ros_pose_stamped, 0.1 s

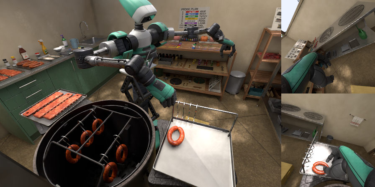R 536 -365 1185, -4 33 -94, 99 11 0, 5, tips 15 32 124, 16 61 125, 6 43 75, -10 40 66, -22 39 59. L 540 325 1192, 3 18 -98, -76 -64 -14, 31, tips 15 -24 125, 24 -70 125, 6 -70 125, -10 -40 66, -21 -39 60. Base. Camera 807 -778 1566, -61 57 -56, 71 70 -6
right_pose: {position: {x: 0.5357, y: -0.3652, z: 1.1854}, orientation: {x: -0.656, y: -0.736, z: -0.115, w: 0.126}}
right_gripper: {position: 0.0049}
right_thumb: {thumb_x: 0.0152, thumb_y: 0.0324, thumb_z: 0.1243}
right_index: {index_x: 0.0159, index_y: 0.0614, index_z: 0.1252}
right_middle: {middle_x: 0.0063, middle_y: 0.0433, middle_z: 0.0746}
right_ring: {ring_x: -0.0100, ring_y: 0.0402, ring_z: 0.0660}
right_little: {little_x: -0.0216, little_y: 0.0395, little_z: 0.0594}
left_pose: {position: {x: 0.5395, y: 0.3250, z: 1.1920}, orientation: {x: -0.904, y: 0.417, z: 0.026, w: 0.089}}
left_gripper: {position: 0.0313}
left_thumb: {thumb_x: 0.0150, thumb_y: -0.0238, thumb_z: 0.1245}
left_index: {index_x: 0.0237, index_y: -0.0701, index_z: 0.1254}
left_middle: {middle_x: 0.0062, middle_y: -0.0701, middle_z: 0.1252}
left_ring: {ring_x: -0.0098, ring_y: -0.0399, ring_z: 0.0663}
left_little: {little_x: -0.0211, little_y: -0.0394, little_z: 0.0596}
base: {forward: 0.0000, left: 0.0000, turn_left: 0.000}

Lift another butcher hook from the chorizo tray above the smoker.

right_pose: {position: {x: 0.5727, y: -0.3260, z: 1.1942}, orientation: {x: -0.600, y: -0.781, z: -0.110, w: 0.132}}
right_gripper: {position: 0.0053}
right_thumb: {thumb_x: 0.0152, thumb_y: 0.0322, thumb_z: 0.1243}
right_index: {index_x: 0.0158, index_y: 0.0618, index_z: 0.1253}
right_middle: {middle_x: 0.0063, middle_y: 0.0437, middle_z: 0.0743}
right_ring: {ring_x: -0.0100, ring_y: 0.0406, ring_z: 0.0663}
right_little: {little_x: -0.0211, little_y: 0.0395, little_z: 0.0602}
left_pose: {position: {x: 0.5396, y: 0.3252, z: 1.1919}, orientation: {x: -0.904, y: 0.417, z: 0.026, w: 0.089}}
left_gripper: {position: 0.0312}
left_thumb: {thumb_x: 0.0149, thumb_y: -0.0234, thumb_z: 0.1245}
left_index: {index_x: 0.0237, index_y: -0.0710, index_z: 0.1254}
left_little: {little_x: -0.0208, little_y: -0.0395, little_z: 0.0596}
